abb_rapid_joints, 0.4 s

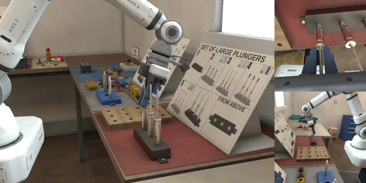R joints -1 27 100 -4 75 -8, 512 -8 117, -36 -7 -93, 19 -98 0, 13. Torso joints 363. Camera 403 -899 392, 10 96 -26, 99 -11 -2
MoveAbsJ [-0.9,27.1,99.6,-3.9,74.9,-8.2], vmax, fine, tool0;
g_MoveTo 12.5;
Set_torso [363.1];

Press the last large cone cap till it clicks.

MoveAbsJ [-0.8,27.4,99.8,-3.9,74.5,-8.2], vmax, fine, tool0;
Set_torso [361.8];
